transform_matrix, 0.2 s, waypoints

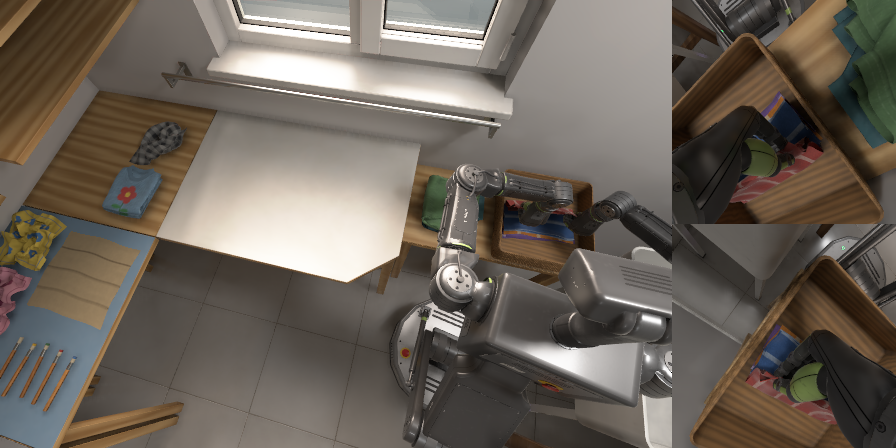R 552 -162 760, 68 12 -72, -71 -11 -69, 0, tips 14 37 125, 19 50 126, 4 51 126, -12 47 121, -27 49 109. L 516 23 761, 67 12 -73, 72 13 68, 0, tips 14 -39 125, 18 -53 126, 4 -52 126, -13 -47 122, -28 -49 110. Base. Camera -202 354 1887, 33 22 -92, 41 -91 -7
right matrix: 0.160 -0.714 0.682 0.552 -0.987 -0.110 0.116 -0.162 -0.008 -0.691 -0.722 0.760; gripper: 0.000; thumb: 0.014 0.037 0.125; index: 0.019 0.050 0.126; middle: 0.004 0.051 0.126; ring: -0.012 0.047 0.121; little: -0.027 0.049 0.109
left matrix: -0.172 0.719 0.674 0.516 0.985 0.126 0.118 0.023 0.000 0.684 -0.730 0.761; gripper: 0.000; thumb: 0.014 -0.039 0.125; index: 0.018 -0.053 0.126; middle: 0.004 -0.052 0.126; ring: -0.013 -0.047 0.122; little: -0.028 -0.049 0.110
base: 0.000 0.000 0.000

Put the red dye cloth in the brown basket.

right matrix: 0.165 -0.724 0.670 0.541 -0.986 -0.115 0.118 -0.163 -0.008 -0.680 -0.733 0.755; thumb: 0.019 0.067 0.112; index: 0.020 0.033 0.118; middle: 0.005 0.041 0.121; ring: -0.012 0.048 0.122; little: -0.028 0.049 0.109
left matrix: -0.166 0.731 0.662 0.505 0.986 0.123 0.112 0.021 0.001 0.672 -0.741 0.757; thumb: 0.018 -0.069 0.112; index: 0.020 -0.034 0.118; middle: 0.005 -0.044 0.122
